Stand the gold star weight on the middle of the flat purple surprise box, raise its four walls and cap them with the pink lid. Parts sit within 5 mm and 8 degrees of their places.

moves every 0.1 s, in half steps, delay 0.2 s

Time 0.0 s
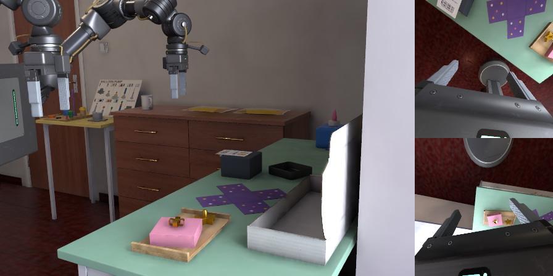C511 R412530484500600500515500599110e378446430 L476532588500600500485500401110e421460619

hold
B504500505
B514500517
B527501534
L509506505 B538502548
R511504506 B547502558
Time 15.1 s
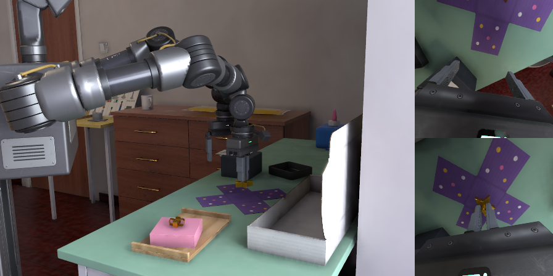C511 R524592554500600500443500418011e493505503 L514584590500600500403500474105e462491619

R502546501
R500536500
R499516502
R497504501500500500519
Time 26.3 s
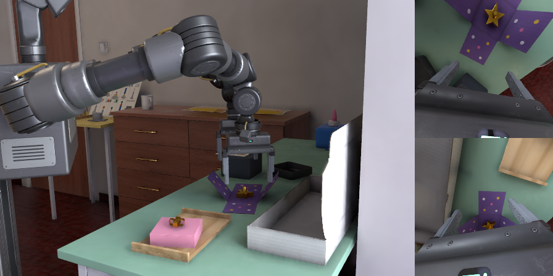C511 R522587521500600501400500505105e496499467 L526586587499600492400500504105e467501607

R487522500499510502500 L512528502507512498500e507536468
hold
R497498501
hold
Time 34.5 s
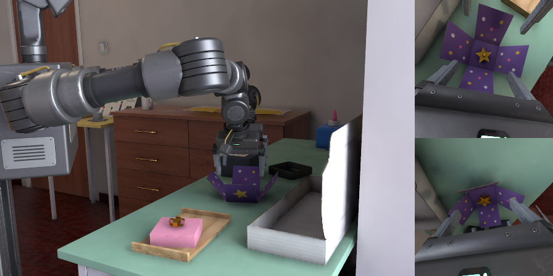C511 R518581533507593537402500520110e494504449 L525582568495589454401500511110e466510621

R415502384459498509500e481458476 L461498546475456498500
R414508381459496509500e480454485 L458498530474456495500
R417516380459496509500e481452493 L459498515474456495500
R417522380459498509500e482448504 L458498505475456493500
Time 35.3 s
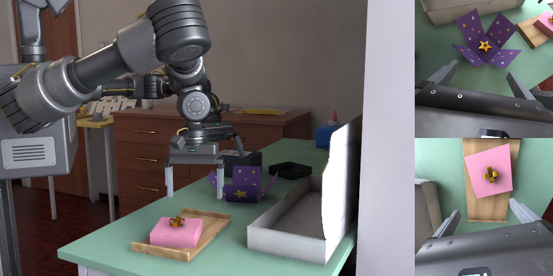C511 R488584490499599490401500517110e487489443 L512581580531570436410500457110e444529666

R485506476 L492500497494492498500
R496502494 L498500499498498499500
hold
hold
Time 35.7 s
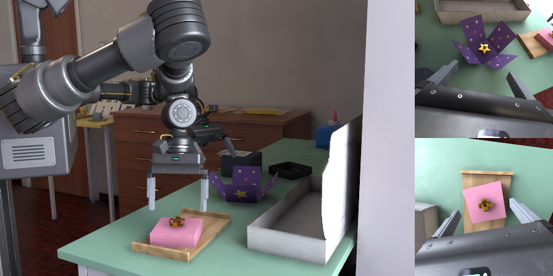C511 R480587479496597477401500517110e487488444 L508581579542564436417500445110e438535671

R500518500
R501536498
R499548497
R499550497500498500500
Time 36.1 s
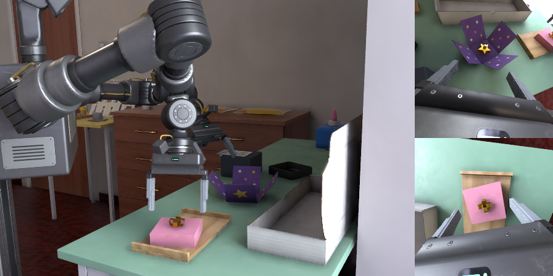C511 R480589479496597476401500517110e488491445 L508581579542564436417500445110e438535671

R498546499
R498540499
R498524499
hold
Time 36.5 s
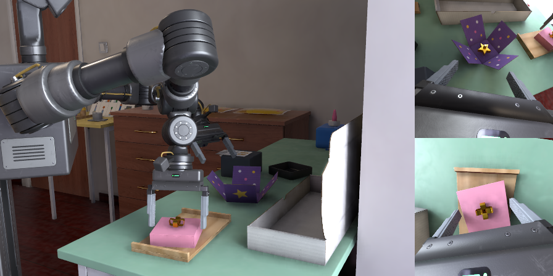C511 R480598479496597476401500516110e492499446 L508581579542564436416500445110e438535671

hold
R500500500
R500500500500500500497
hold
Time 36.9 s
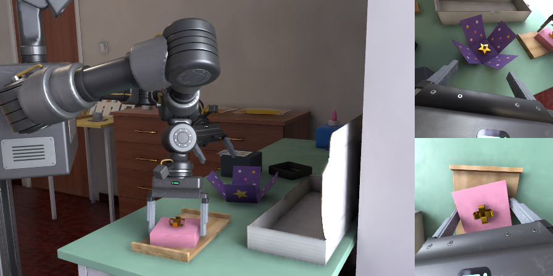C511 R480601479496597476401500516110e492500446 L508581579542564436416500445110e438535671

R500500500500500500497
hold
R500500500500500500497
hold
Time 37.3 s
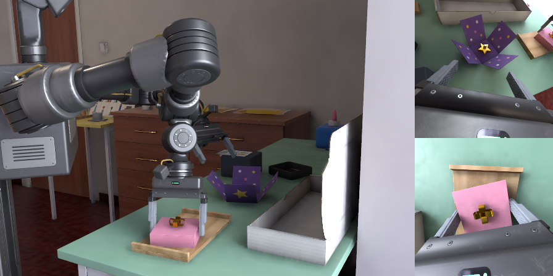C511 R480601479496597476401500516104e492500446 L508581579542564436416500445110e438535671

R500500500500500500497
hold
hold
R500500500500500500497
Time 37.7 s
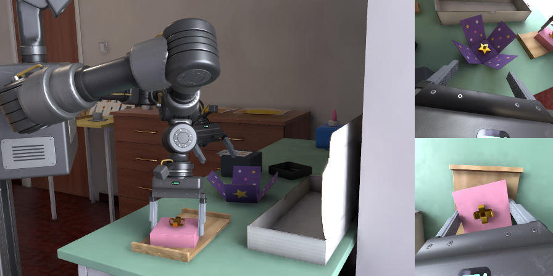C511 R480601479496597476401500516098e492500446 L508581579542564436416500445110e438535671

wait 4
R500470500 L500504500
R505442504501496498500 L500508500
R526422524504480495500e478432503 L500514500
R550420545507462492500e478432514 L498516499
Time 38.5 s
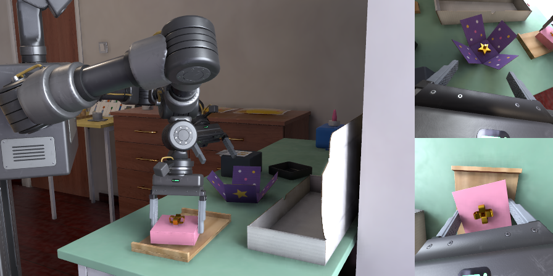C511 R480595479497597476401500515098e490496445 L508582579542564436416500445110e438535671

R576432569512446489500e485448518 L499520502
R590446582517434489500e490468516 L501522503
R598454589518428489500 L502524501
R599458593520428490500 L499526497
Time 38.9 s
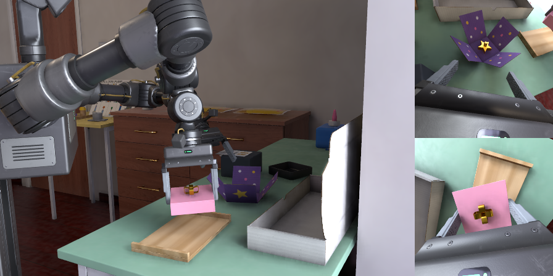C511 R493582491509598485402507482098e487485448 L508586579542564436416500445110e438537670

R597468593522428491500 L499524497
R594480594523428493500e508516507 L500524500
R594492594525428496500e514524515 L500524500
R593500593523430500500 L500522500
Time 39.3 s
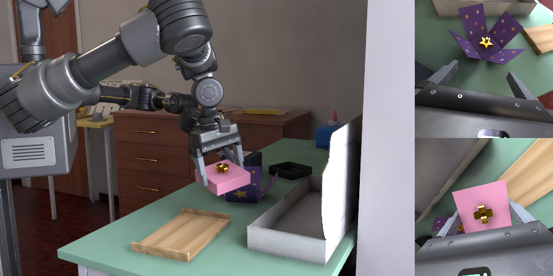C511 R512575509517598506423517439098e488486450 L508591579542564436416500445110e437541670

R589510590523432502500 L500518500
R586518587522434503500 L500516500
R572522574520444505500 L500512500
R553518554515458505500 L500508500
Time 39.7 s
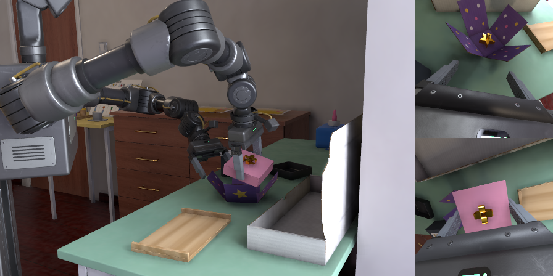C511 R530576528507596527458527413098e493493458 L508595579542564436416500445110e437543670

R527512531508476503500 L500504500
hold
hold
hold
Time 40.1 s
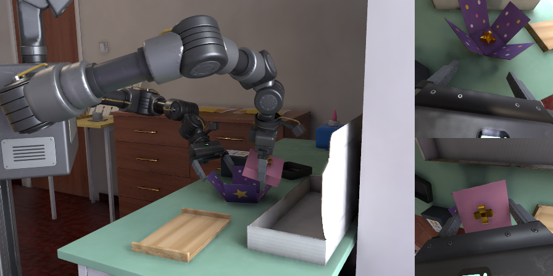C511 R537579535498594533476532408098e495497467 L508596579542564436416500445110e437544669

hold
R502512501 L509498486500500500490
R500522500 L518496472
R500528500 L523494464
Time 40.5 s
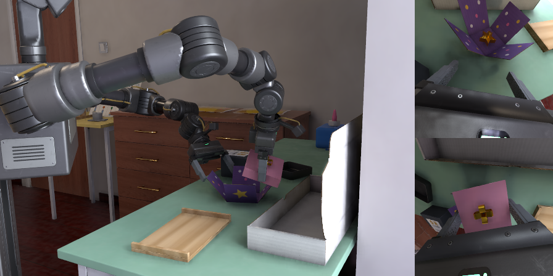C511 R537579535499594533476532408098e495497467 L508596578542564436416500445110e438544669

R501524498 L522494467
R496516505 L515490475500500500493
R492506512 L509490486500500500485
R486494521497500497500 L505488493
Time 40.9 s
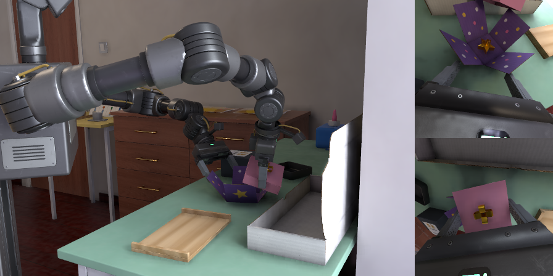C511 R537584535498594533476532408098e496500467 L512595572542564436416500445093e443544664

R483488526493500495500 L503490492500500500489
R479486529490500492500 L506488489
R479486529488500492500e493472538 L506490487500500500487e510488491
R479486531488500492500e493474544 L508488488
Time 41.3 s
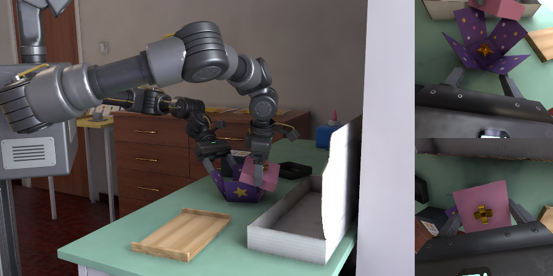C511 R534583540501596529476529407098e496498471 L513593570542564436416500445074e444543662

R480488533487500494500e492476548 L508490488500498500487
R477492535487500494500 L508494488
R477492535488500492500 L509494486500500500490
R479494531490500492500 L508496488
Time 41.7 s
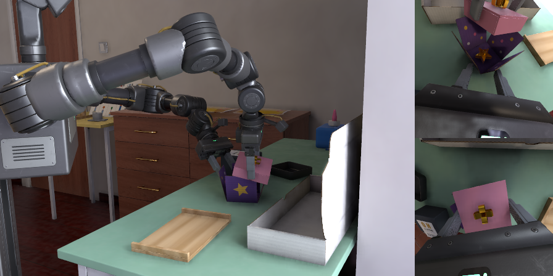C511 R530580546506598521478522405098e494493480 L515591568542564436417499445048e447541660

R482494528489500494500 L506496487501500498492
R483496524491500495500 L506498489
R486498521493498495500 L505498493
R492500512 L503498497
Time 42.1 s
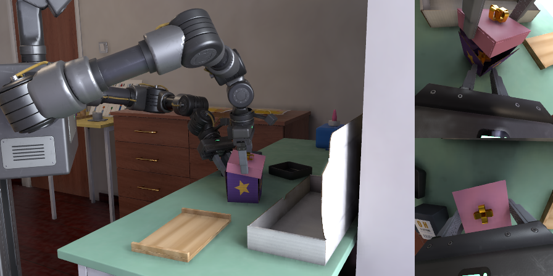C511 R526579551511598515478517404098e493491487 L516590565542564436417500445030e448541659

hold
hold
R499498502498500499500 L500500494
R499498502493500495500 L499500491
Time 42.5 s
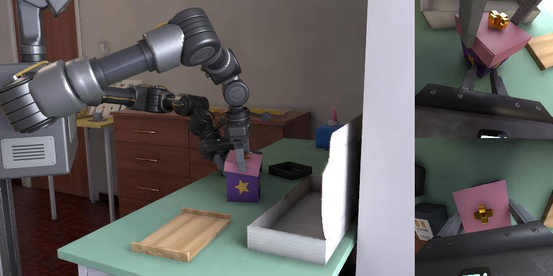C511 R525579553512599512479514403098e492491491 L517590565542565436417500445030e449541658

R499500504486500491500
R498504506483500488500
R499508504483500488500 L499500496
R499512504485500488500
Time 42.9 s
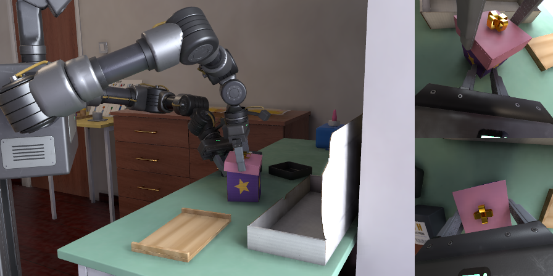C511 R525580553517598503480507402098e490489498 L517590565543565437417500444030e449541657

R501514503490500492500
R501514503496500494500 L496500501
R501512503 L480508527
R499510502 L464514555
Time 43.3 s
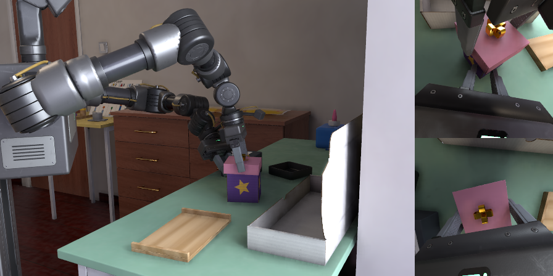C511 R525582553523597495480499402098e488490504 L517590565543564437417500444030e449541657

R500512500 L457510568
R499514502 L463502559
R500516500 L474498538
R501516498 L486500521
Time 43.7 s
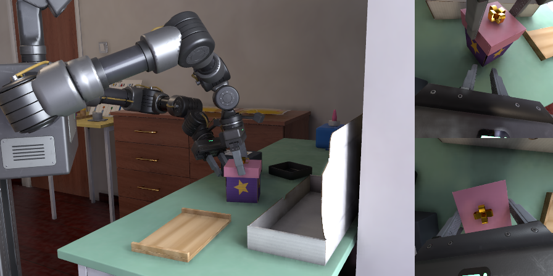C511 R525584554524597495480500402098e489492504 L510592576543564436417500445030e440542667

R501516498 L495500509
R501512498
hold
hold
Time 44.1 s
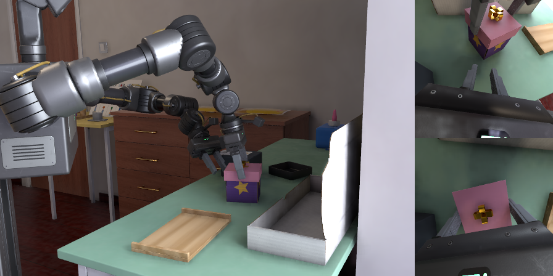C511 R525586554524597495480500402098e489493505 L508592579543564436417500445030e437542670

hold
R500508500500500500496
R500508500500500500508
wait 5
R500508500499500502510
hold
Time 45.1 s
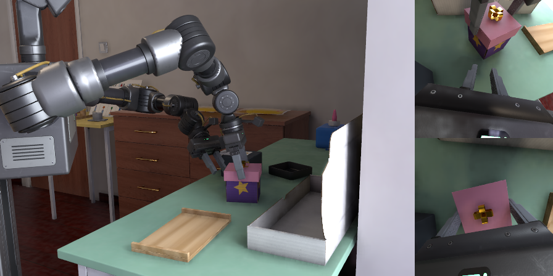C511 R525587554524597495480500402099e489493505 L508592579543564436417500445030e437542670

hold
hold
R499484497 L497492501e501488503
R501460498e489468496 L495480507
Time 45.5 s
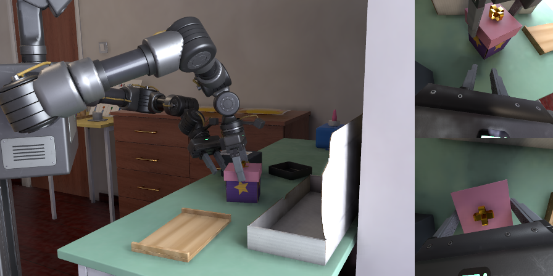C511 R525588554523597495480500402109e489494505 L508592579542564436417500445030e437542670

R500432500 L494462513
R497414501 L488450517
R497412501 L488448517
R500424500 L491458514
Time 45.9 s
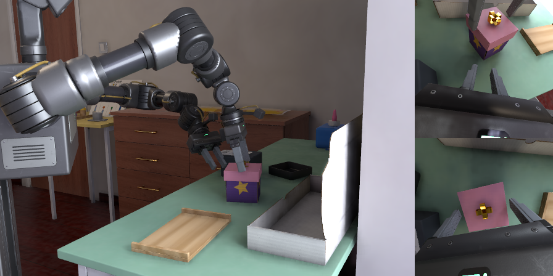C511 R525576554524597495480500402109e486486504 L507585581543564436417500445030e436537672

R501448498 L495472509
hold
R500494500
hold
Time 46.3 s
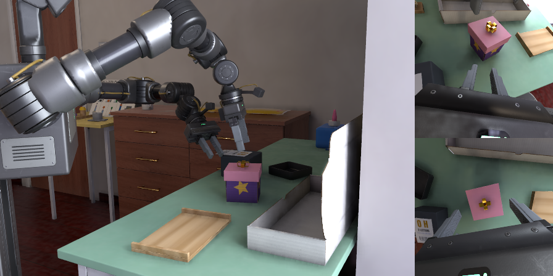C511 R525565554523597495480500402109e483480503 L505579583543564436417500445030e435533674

R500500500
hold
hold
hold
